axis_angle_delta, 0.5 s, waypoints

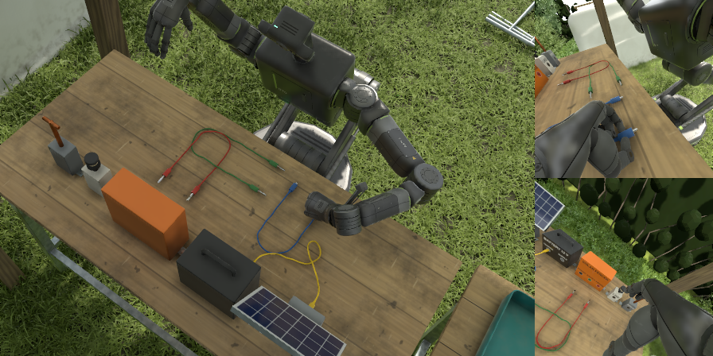R 466 -190 453, 0 0 -100, 100 0 0, 96, tips 15 -12 123, 21 106 124, 4 106 125, -13 107 122, -28 104 102. L 422 301 14, -38 1 -93, 2 100 0, 1, tips 19 -34 106, 18 -57 108, 6 -44 71, -9 -40 63, -21 -39 56. Base. Camera 1232 537 1527, -45 -24 -86, -56 83 6

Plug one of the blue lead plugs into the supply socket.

right position: 0.0 0.0 0.0; rotation: 0.97 0.22 0.06 0.1
left position: 3.8 -2.0 4.7; rotation: 0.07 0.01 1.00 25.2; gripper: 0.0; thumb: 0.3 -2.4 -1.5; index: 0.6 2.3 -1.7; middle: 0.0 0.0 -0.6; ring: 0.0 0.0 -0.4; little: 0.0 -0.1 -0.3
base: 0.0 0.0 0.0
